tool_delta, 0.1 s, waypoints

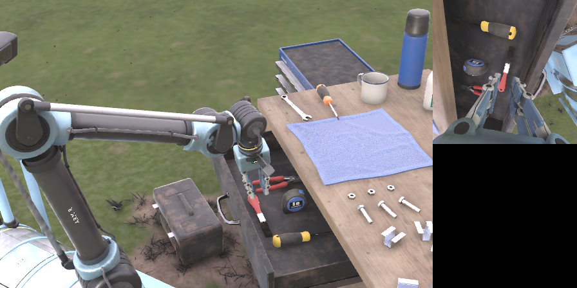R 48 966 1226, 9 97 21, -97 13 -22, 27. Camera 1849, -4 55 83, 100 7 0

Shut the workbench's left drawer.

R484570467529506497473
